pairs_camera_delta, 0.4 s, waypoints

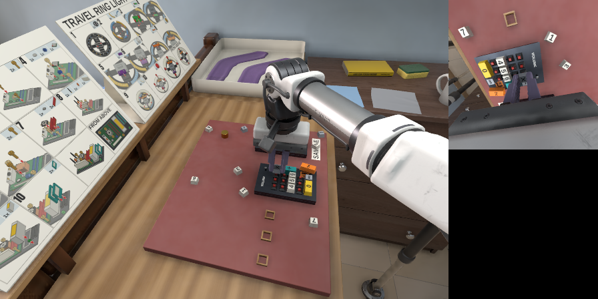R 126 39 617, 6 75 66, -96 -13 23, 15. Camera 1387, -6 -74 -67

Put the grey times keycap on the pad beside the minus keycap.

position x=+0 y=+4 z=+4 rotation rx=+0.0 ry=+0.1 rz=+0.1 grip=-15
